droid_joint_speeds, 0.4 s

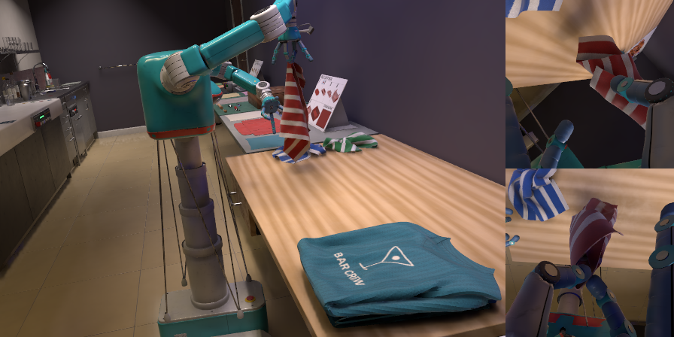R joints 108 32 -68 78 -71 102 19, 443 -36 1234, -1 1 -100, -59 -81 0, 0, tips 0 -8 120, 83 0 119, 0 5 118, -75 0 122. L joints 47 74 -71 114 -36 27 6, 394 171 988, 12 -88 -46, 99 14 -1, 55, tips 0 35 123, 96 0 108, 0 -33 123, -93 0 111. Torso joints 521. Base. Camera 134 -1802 1357, 6 96 -29, 99 -10 -11

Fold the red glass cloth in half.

[0.07, -0.05, -0.06, -0.15, 0.04, -0.01, -0.63, 1.00, 0.000, 0.000, 0.000, 0.000, 0.000, 0.000, 0.000, 0.000, 0.000, 0.000, 0.000, 0.000, -0.11, -0.05, 0.09, 0.00, 0.07, -0.06, -0.09, 0.57, 0.000, -0.003, -0.001, 0.001, 0.000, -0.002, 0.000, -0.002, 0.002, 0.000, 0.000, 0.000, 0.000, 0.000, 0.000, 0.000]
